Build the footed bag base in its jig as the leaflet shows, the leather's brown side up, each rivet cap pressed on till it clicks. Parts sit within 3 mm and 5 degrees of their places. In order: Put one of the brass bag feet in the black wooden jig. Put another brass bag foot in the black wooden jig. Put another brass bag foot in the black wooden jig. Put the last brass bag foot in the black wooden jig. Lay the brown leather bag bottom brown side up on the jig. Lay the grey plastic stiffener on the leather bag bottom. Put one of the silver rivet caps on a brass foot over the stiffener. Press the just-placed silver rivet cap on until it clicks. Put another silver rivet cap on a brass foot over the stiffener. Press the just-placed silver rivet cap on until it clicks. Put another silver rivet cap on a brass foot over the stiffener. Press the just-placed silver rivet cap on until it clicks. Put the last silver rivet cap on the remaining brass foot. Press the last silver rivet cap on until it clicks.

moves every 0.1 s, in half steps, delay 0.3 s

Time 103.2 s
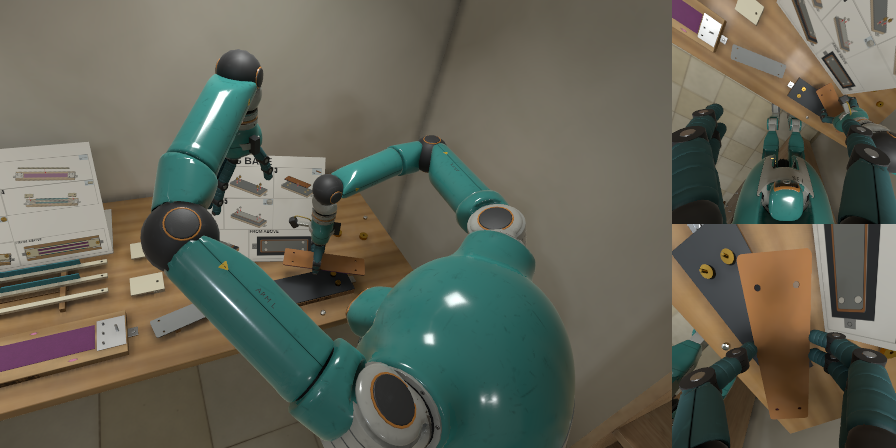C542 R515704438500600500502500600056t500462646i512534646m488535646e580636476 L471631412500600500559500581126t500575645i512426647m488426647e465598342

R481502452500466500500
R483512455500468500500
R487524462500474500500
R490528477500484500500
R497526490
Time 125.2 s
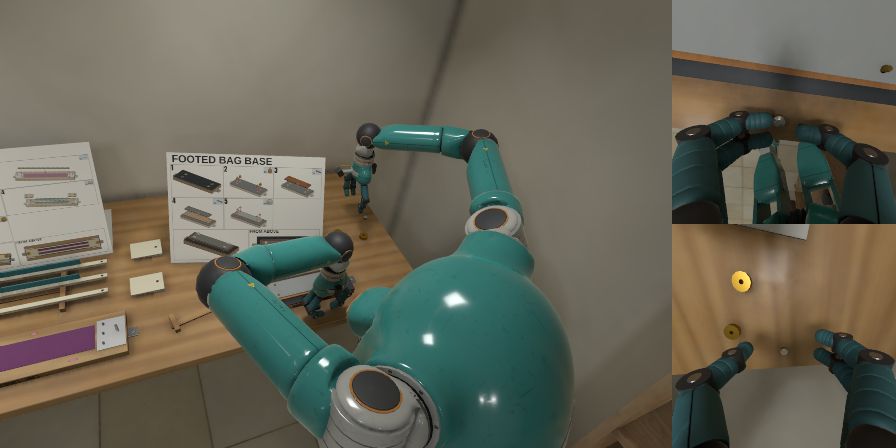C542 R544704507500600500463500593068t500457646i512542646m488541647e611629478 L524723411500600500588500548022t500520630i512481631m488481631e473643361

L500512500
L500512500
L500512500
L500500500
hold
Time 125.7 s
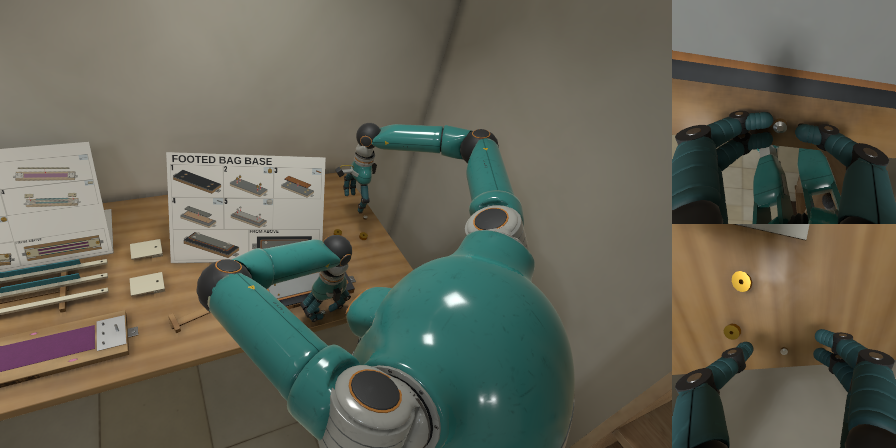C542 R544704507500600500463500593068t500457646i512542646m488541647e611629478 L523726411500600500588500548022t500520630i512481631m488481631e473645361

hold
hold
hold
hold
hold
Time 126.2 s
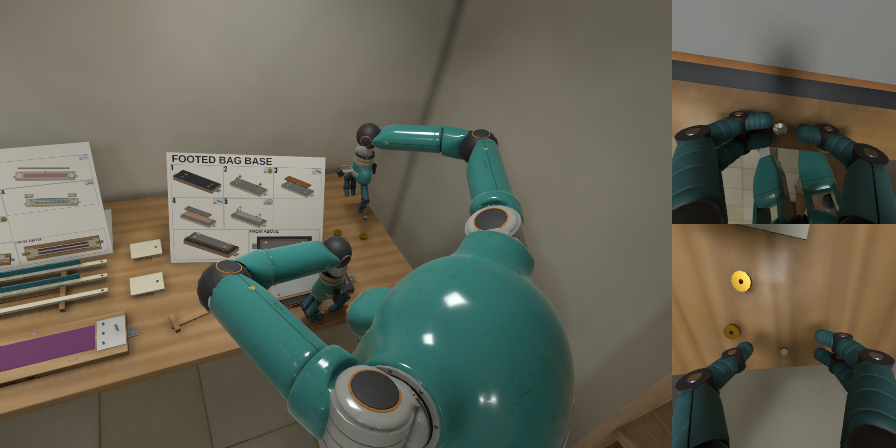C542 R544704507500600500463500593068t500457646i512542646m488541647e611629478 L523726411500600500588500548022t500520630i512481631m488481631e473645361

Lt500496500i500504500m500504500
L500502500t500495500i500505500m500505500
Lt500495500i500505500m500505500
Lt500496500i500505500m500505500
Li500505500m500505500
Lt500497500i500505500m500505500
Lt500497500i500505500m500505500
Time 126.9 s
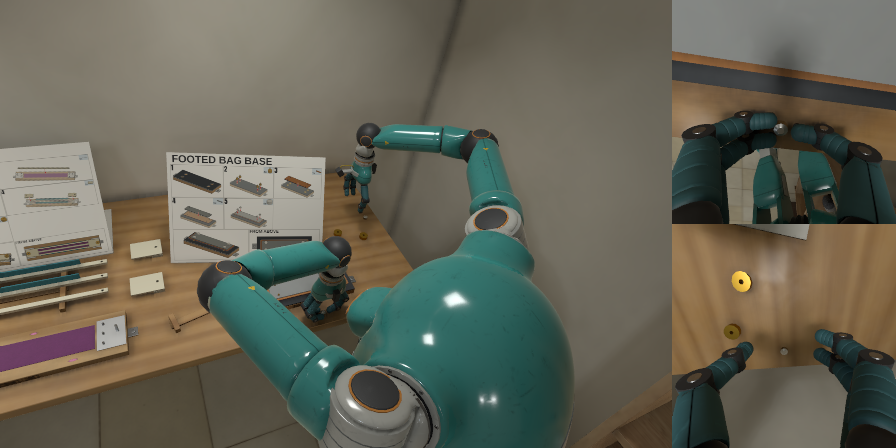C542 R544704507500600500463500593068t500457646i512542646m488541647e611629478 L523727411500600500588500548012t500515630i512486631m488486631e473645361

Lt500501500i500505500m500505500
Lt500500499i500501499m500500499
hold
Lt500497499m500500499
Li500501500m500501500
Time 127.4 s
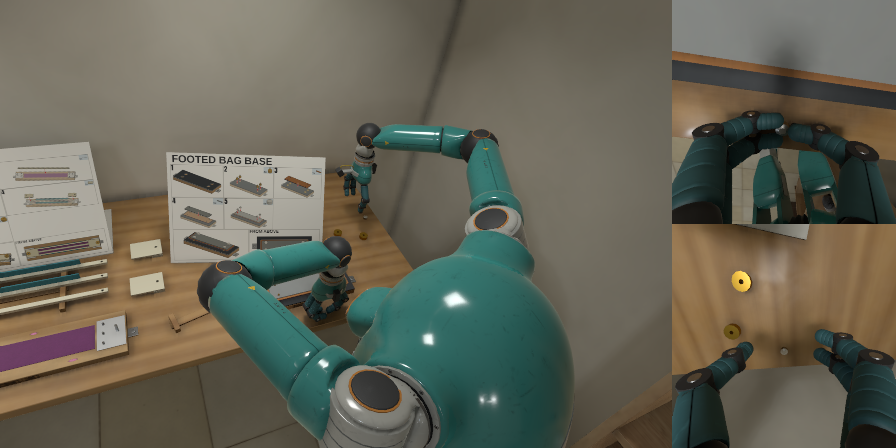C542 R544704507500600500463500593068t500457646i512542646m488541647e611629478 L523727411500600500588500548004t500513630i512492631m488492631e474645361

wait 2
L500494500
L500488500
L498474501
L500460503
L504436509
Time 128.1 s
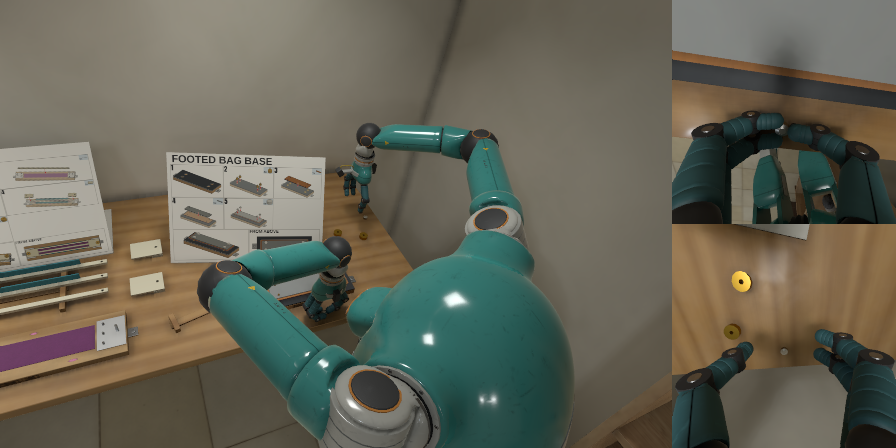C542 R544704507500600500463500593068t500457646i512542646m488541647e611629478 L523726411500600500588500548004t500512629i512491631m488491630e473645361

L512420519500502500500
L526432548500506500500
L541462574500510500500
L545500576500510500500
L536526563500508500500
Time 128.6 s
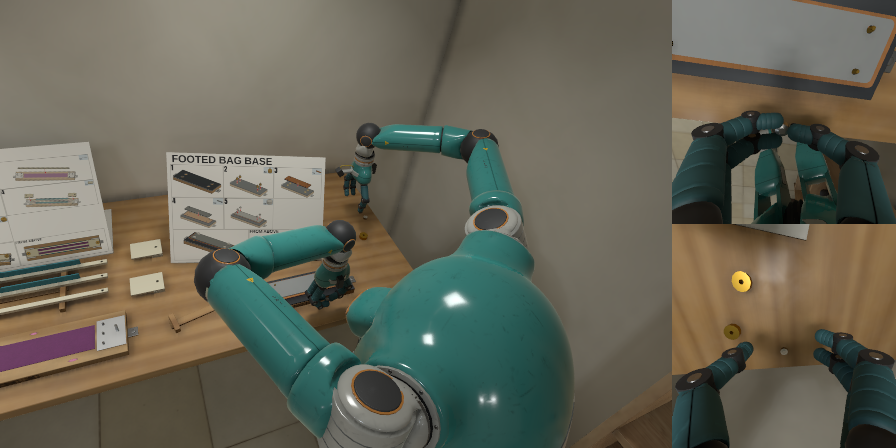C542 R544704507500600500463500593068t500457646i512542646m488541647e611629478 L524713413500600500588500548004t500512629i512491631m488491630e473637362

L522534539
L508530514
L500522503503502500500
L501512502
L501504502
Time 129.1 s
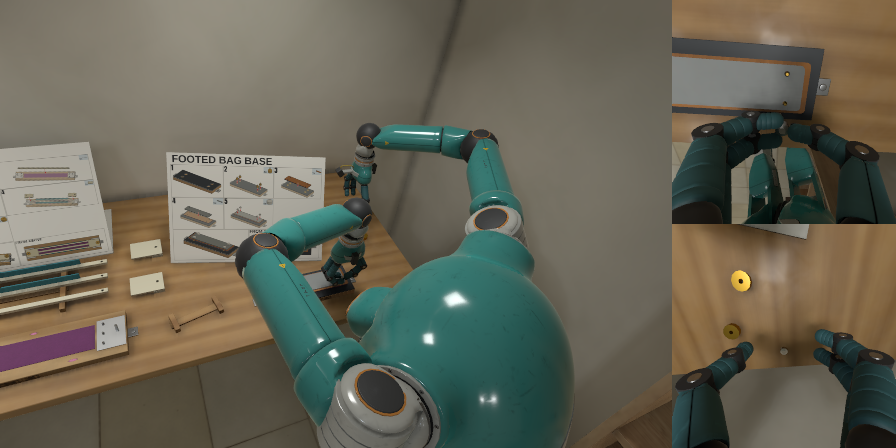C542 R544704507500600500463500593068t500457646i512542646m488541647e611629478 L534712430500600499591500541004t500512629i512491631m488491630e488639373

L500502500
hold
hold
hold
L500500503
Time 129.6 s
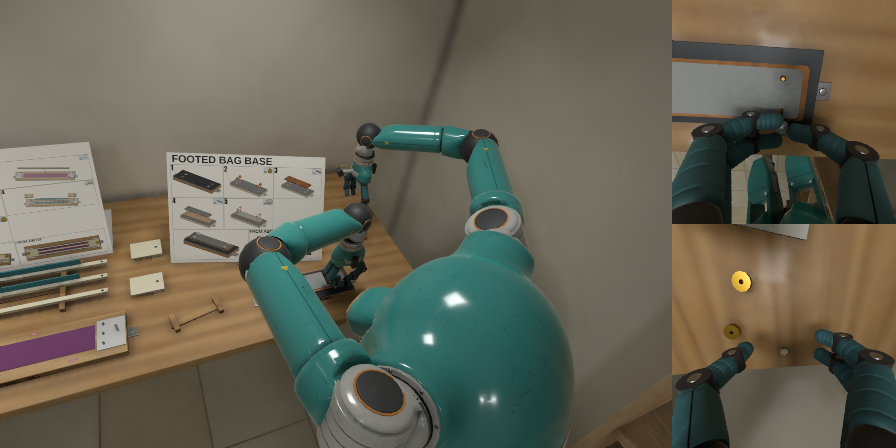C542 R544704507500600500463500593068t500457646i512542646m488541647e611629478 L534716430500600500591500540004t500512629i512491631m488491630e488640373

L496502505
L496502508
L496504508
L496504508
L494504509
L496504508
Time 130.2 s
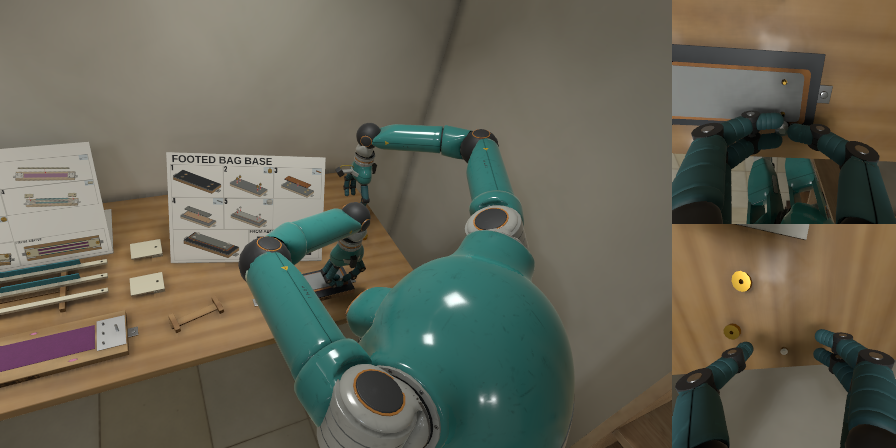C542 R544704507500600500463500593068t500457646i512542646m488541647e611629478 L533716431500600500591500541004t500512629i512491631m488491630e489641373

L496506505
L500508503
L500508500
L500508500
L500510500
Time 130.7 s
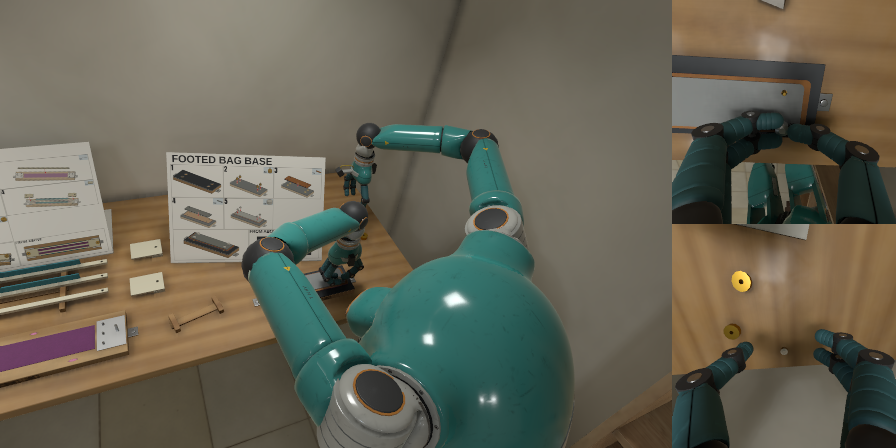C542 R544704507500600500463500593068t500457646i512542646m488541647e611629478 L532717433500600500591500540004t500512629i512491631m488491630e490642374

L500498500
hold
hold
hold
hold
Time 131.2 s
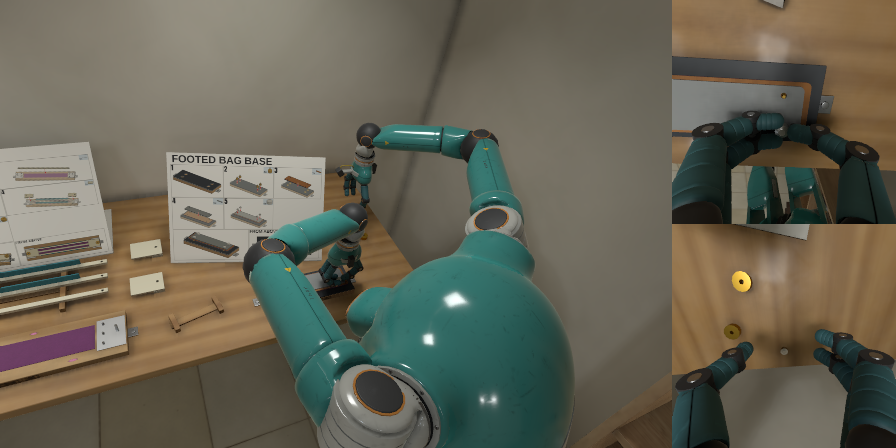C542 R544704507500600500463500593068t500457646i512542646m488541647e611629478 L532718433500600500591500540004t500512629i512492630m488491630e490642374

hold
Lt500499500
Lt500500499i500501500m500501500
Lt500502500i500498500m500498500
Lt500503500i500497500m500497500
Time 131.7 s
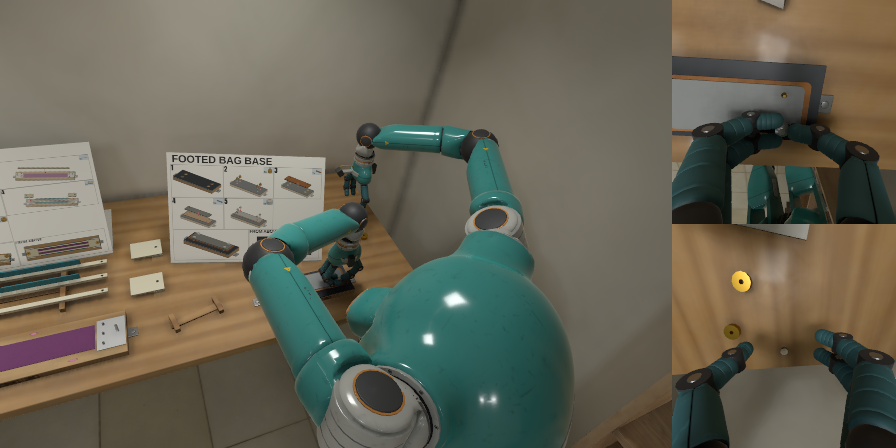C542 R544704507500600500463500593068t500457646i512542646m488541647e611629478 L532718433500600500591500540004t500512629i512491631m488491631e490642374

Lt500504500i500495500m500495500
hold
Lt500501500i500496500m500497500
Lm500498500
L499494498
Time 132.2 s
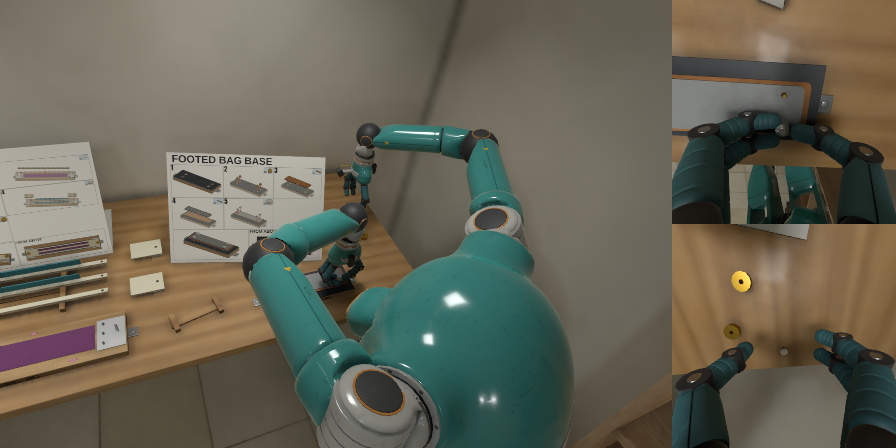C542 R544704507500600500463500593068t500457646i512542646m488541647e611629478 L532718433500600500591500540011t500516629i512488631m488488631e490642374

L495484496
L488480494
L477488490
L477500490
L488508494
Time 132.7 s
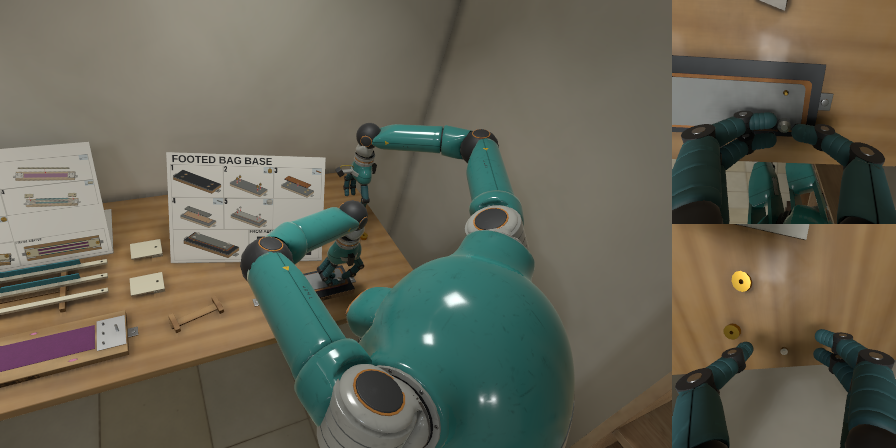C542 R544704507500600500463500593068t500457646i512542646m488541647e611629478 L531716433500600501591500540014t500516629i512485631m488485631e489641373

L499510498
L500508500
L500508500
L500510500
Lt500501502
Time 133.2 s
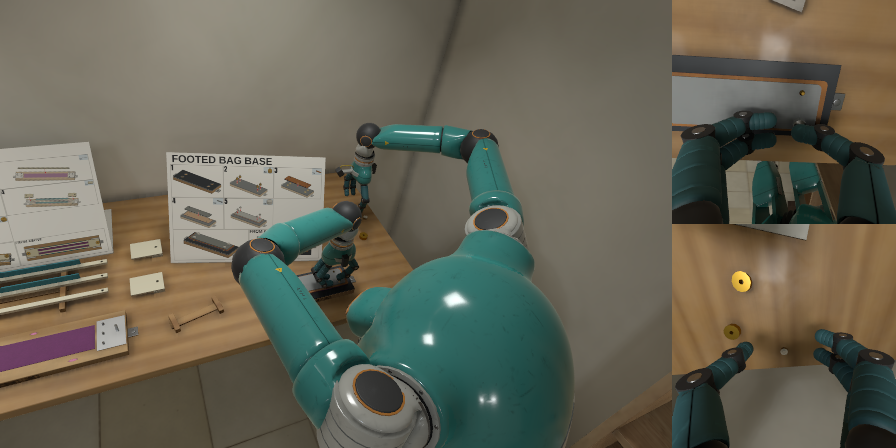C542 R544704507500600500463500593068t500457646i512542646m488541647e611629478 L528716431500600501591500540014t500516629i512485631m488485631e486640372

L499510498
L499512498
L497514500t500503504
L497514500
L496516498t500504505
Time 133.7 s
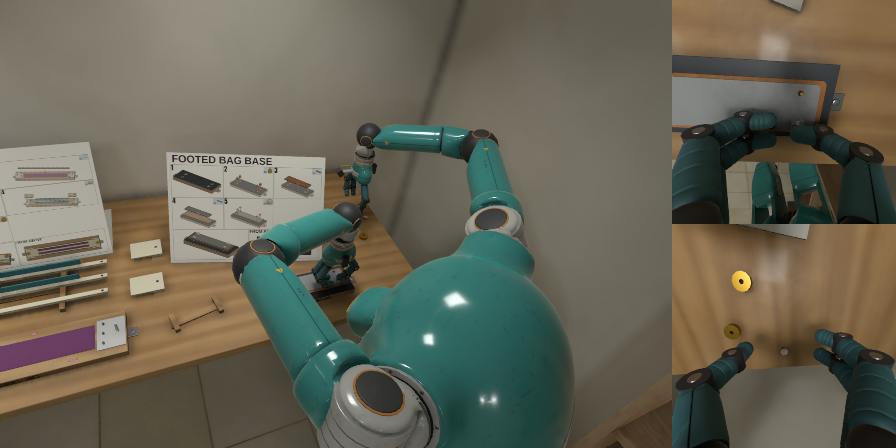C542 R544704507500600500463500593068t500457646i512542646m488541647e611629478 L528716431501600501592499540012t500514627i512485631m488485631e486641372

Lt500504506
Lt500505506
L496508498t500505507
L496498498t500506507
L499486498
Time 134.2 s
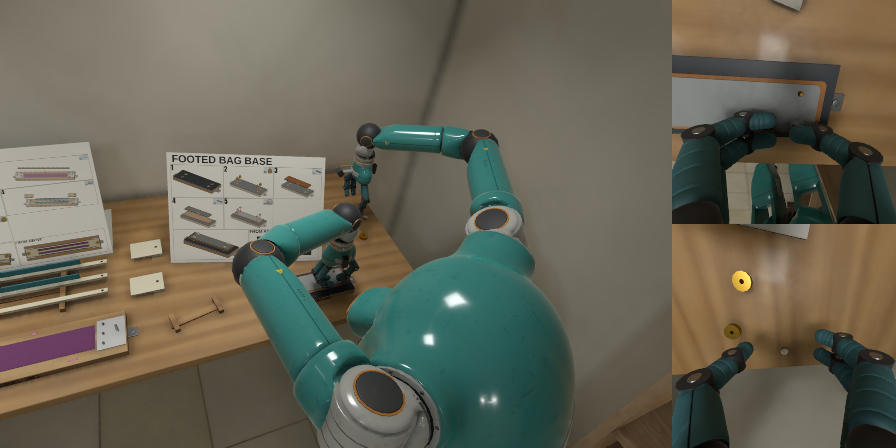C542 R544704506500600500463500593068t500457646i512542646m488541647e611629478 L528717431501600501592499540012t500514627i512485631m488485631e486641371

L500478500t500505505
L500478500t500502501
L500488500t500498497
Lt500497496
Lt500497497
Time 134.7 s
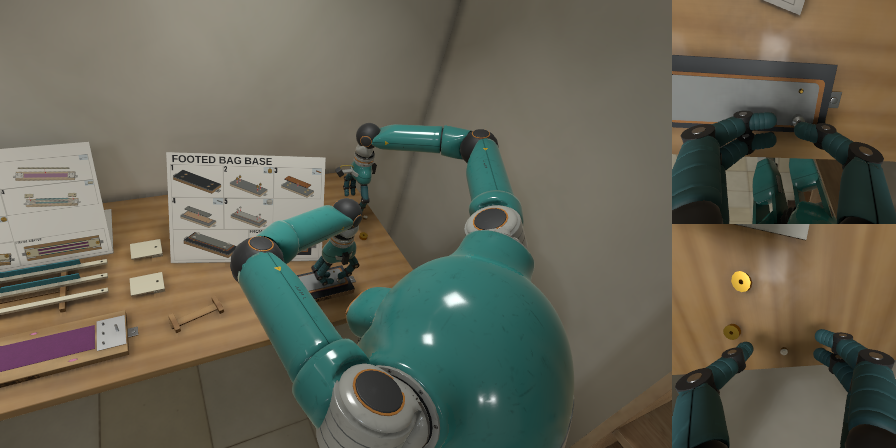C542 R544704507500600500463500593068t500457646i512542646m488541647e611629478 L528713431500600501591499540018t500520634i512485631m488485631e485639371

hold
Rt500499500i500502500m500502500 Lt500499499
Rt500491502i500510502m500510502
Rt500479502i500518502m500519502
Rt500475500i500527500m500527500
Rt500481499i500519499m500519499
Ri500514498m500513498
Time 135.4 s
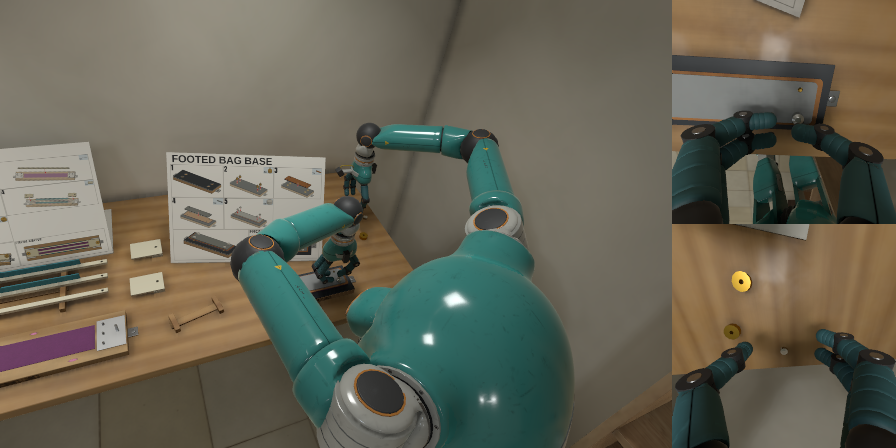C542 R544704507500600500463500593074t500454646i512545647m488545647e611629478 L528712431500600500591500540014t500516630i512485631m488485631e486638372

Rt500493498
Ri500503499
Rt500498499
R504502502500502500500t500508500i500492500m500492500 L498492497
R510502503500508500500t500512500i500488500m500489500 L495478494
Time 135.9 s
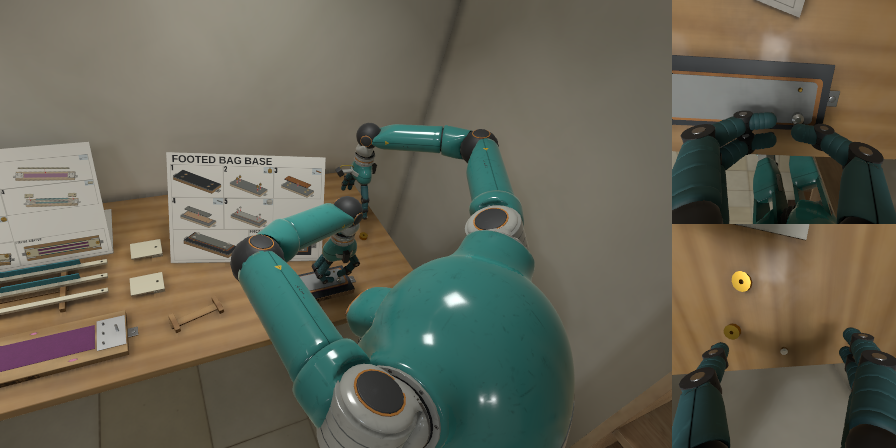C542 R544704507500600500463500593126t500427647i512574647m488573647e611629478 L528712431500600500591500540014t500516629i512485631m488485631e486638372

R520506507500516500500t500511499i500489499m500490499 L481472475
R534510512500524500500t500508499i500490499m500491499 L461480445
R542518513500530500500t500507500i500489500m500490500 L442488421
R542526513500532500500t500506500i500487500m500489500 L435496411
R537540512500528500500t500506500i500487500m500488500 L436498408
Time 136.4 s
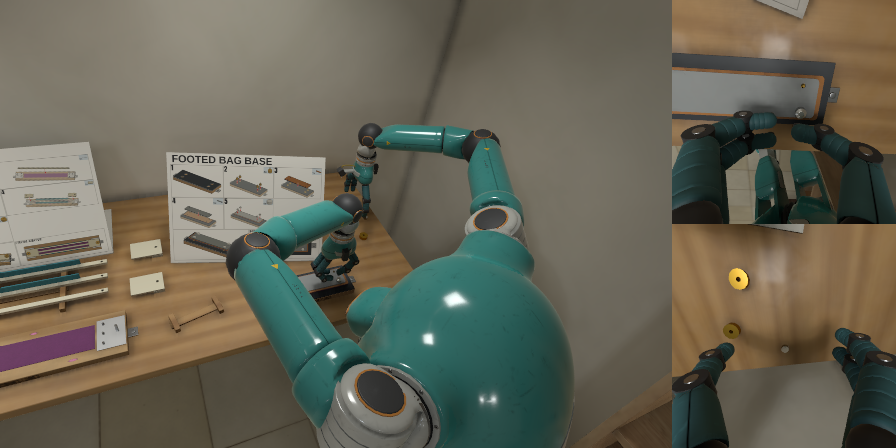C542 R546704507500600500469500595109t500436646i512562647m488562647e612629478 L526709429500600501592500540014t500516629i512485631m488485631e482636370

R524552509500518500500t500507500i500488495m500489497 L437500410497500500500
R512550506500508500500t500508500i500488489m500488492 L435500411
R504540502t500508500i500487485m500487485 L434500410
R500526500t500509496i500489489m500488487 L434498410
R502514499t500509492i500490494m500490492 L436498408
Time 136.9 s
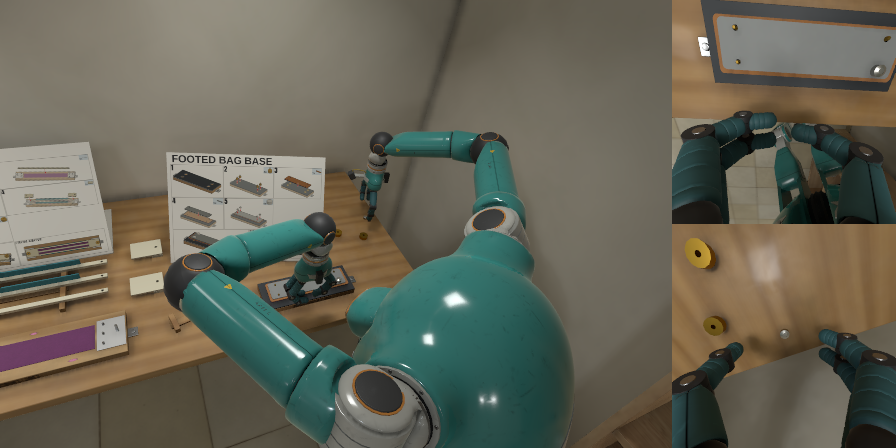C542 R555713511500600500493500600081t500446646i512544645m488546646e617630477 L510707406500600501591499540014t500516629i512485631m488485631e462633350

R500506500t500509489i500491498m500490497 L437498410
Rt500512488i500495500m500494500 L437500410498500501500e475480394
Rt500511491i500495500m500495500 L435500411e482478390
Rt500508495i500496500m500495500 L436498413e492480390
Rt500506499 L447498427e499484406
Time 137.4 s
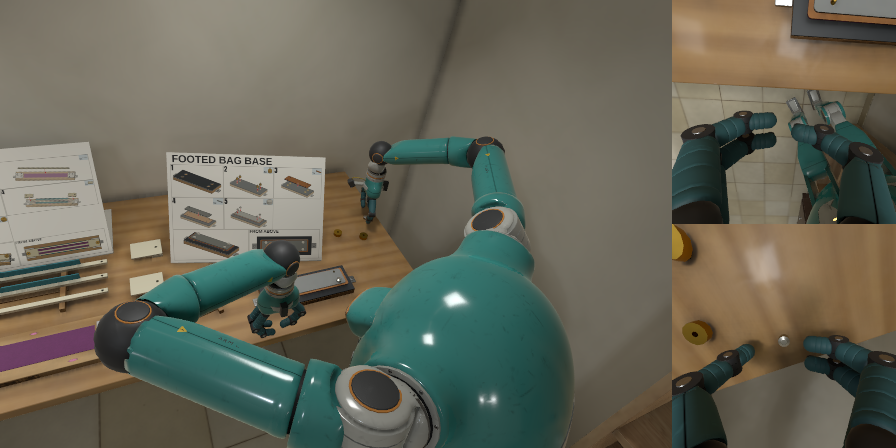C542 R556720511500600500494500600048t500461638i512525630m488527631e616633477 L493706381500600500591500540014t500516629i512485631m488485631e450630323

Rt500505500i500498500m500497500 L463500448e503486435
Rt500503500i500501500m500500499 L480502470e503494465
Rt500504499i500499499m500499499 L492500489
Rt500503500i500499500m500499500
Rt500501500
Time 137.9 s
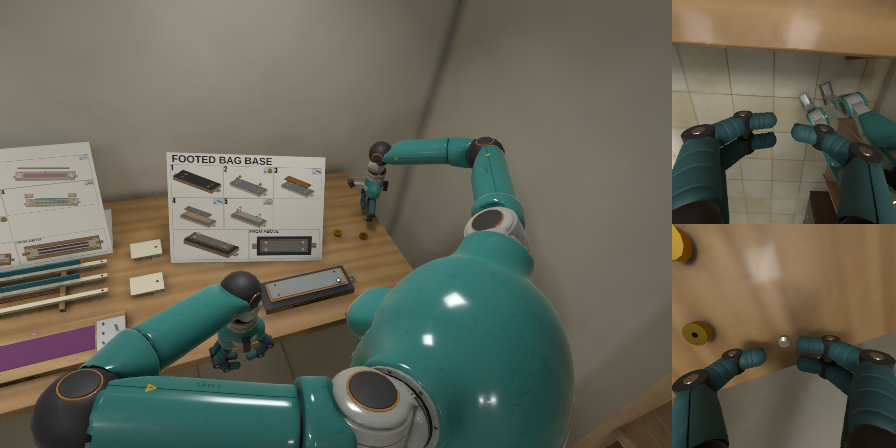C542 R556720511500600500494500600028t500474629i512520630m488520631e616633477 L479706361500600500591500540014t500516629i512485631m488485631e448625297

Rt500502500i500497500m500497500
R500502500t500501500i500499500m500499500
R500508497t500503499i500498499m500498499
R500512497t500501501i500501501m500502501
R500512497t500501501
R500510497
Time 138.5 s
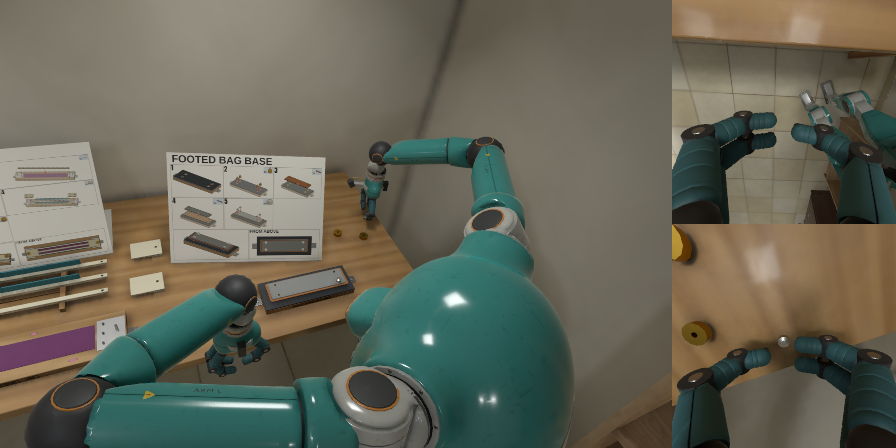C542 R556720511500600500494500600022t500479629i512518630m488518630e616633477 L477706359500600500591500541014t500516629i512485631m488485631e448625295

R502512496i500501500
R500512497
R500512497
R500512500
R500512500
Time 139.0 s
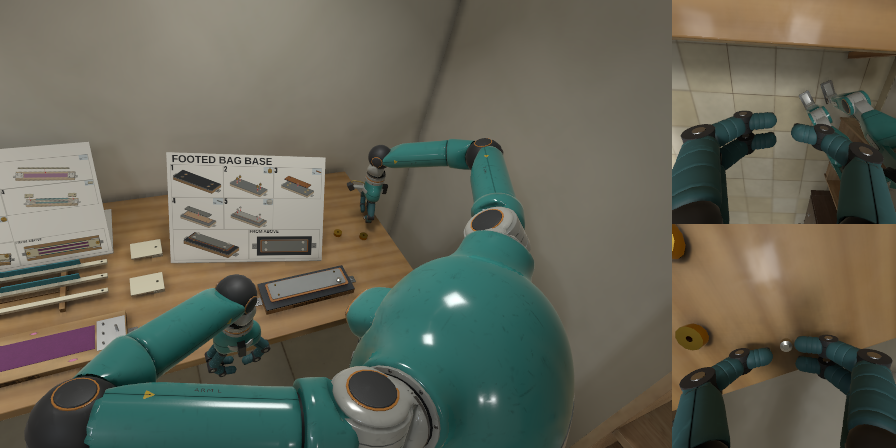C542 R556723510500600500494500600022t500480630i512519631m488519631e616634477 L477706359500600500591500541014t500516629i512485631m488485631e448625295

R500510500
R500510500
R501512502
R500500500
hold
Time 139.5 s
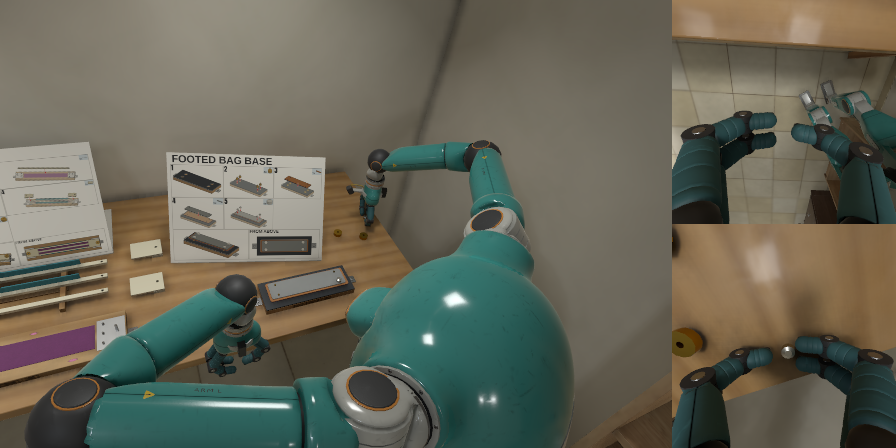C542 R556726510500600500494500600022t500480630i512519631m488519631e616636478 L477706359500600500591500541014t500516629i512485631m488485631e448625295

hold
hold
hold
Rt500499500
hold
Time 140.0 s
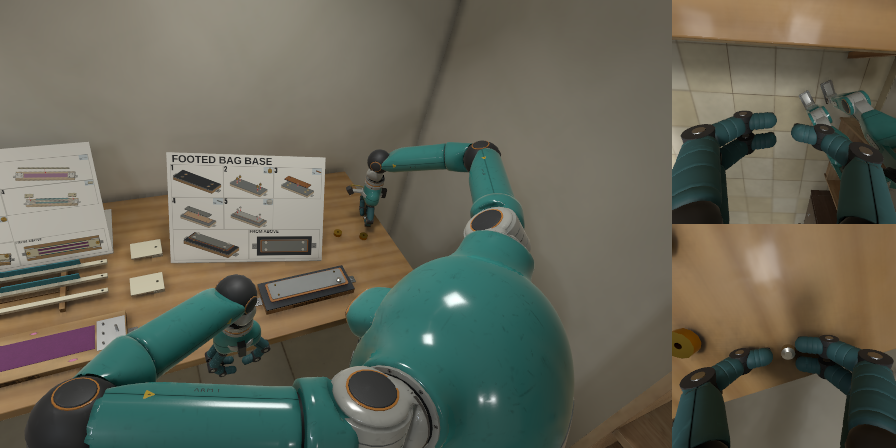C542 R556726510500600500494500600022t500480630i512519630m488519631e615636478 L477706359500600500591500541014t500516629i512485631m488485631e448625295

hold
Rt500504500i500496500m500495500
R500502500t500505500i500495500
Rt500505500i500495500m500494500
Rt500503500i500495500m500495500
Rt500503500i500495500m500495500
Rt500503500i500495500m500495500
Rt500503500i500495500m500495500
Rt500501500i500495500m500495500
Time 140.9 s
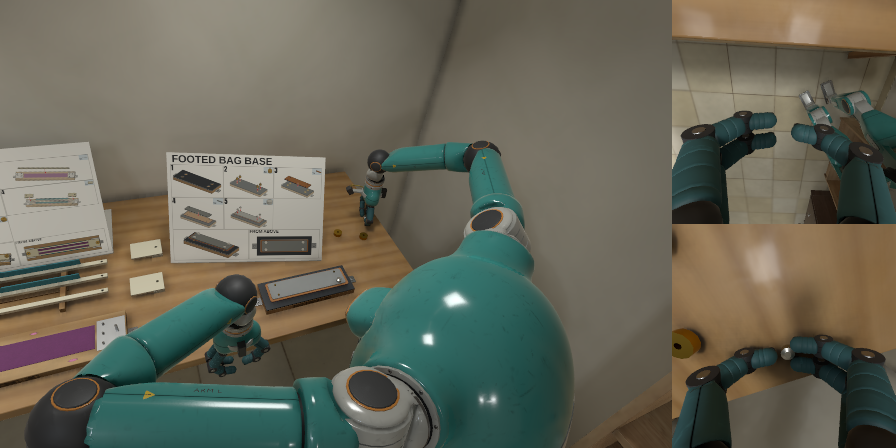C542 R556726510500600500494500600010t500485629i512513631m488512631e615636478 L477706359500600500591500541014t500516629i512485631m488485631e448625295

Ri500500499m500499499
Rt500500499
hold
Rt500501500i500499500m500499500
hold
